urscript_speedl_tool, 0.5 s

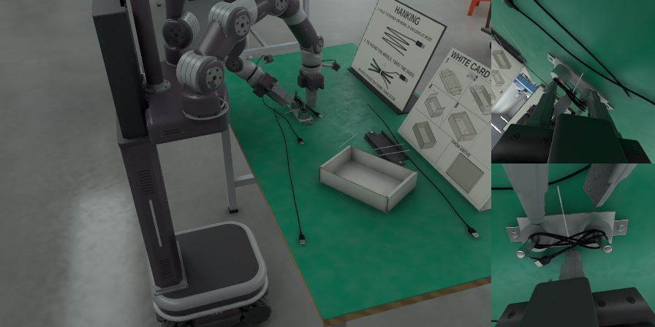R 177 814 1540, 0 100 0, -36 0 93, 0. L 86 784 1519, 74 66 -12, -32 51 80, 53. Base. Camera 838, -4 56 82, 100 7 0

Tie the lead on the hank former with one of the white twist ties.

speedl(in_tool([0.000, 0.000, 0.000, 0.00, 0.00, 0.00]), a=5) # right
rq_move(255) # right
speedl(in_tool([0.008, 0.016, 0.066, -0.04, 0.05, 0.00]), a=5) # left
rq_move(216) # left
set_base([0.000, 0.000, 0.000])
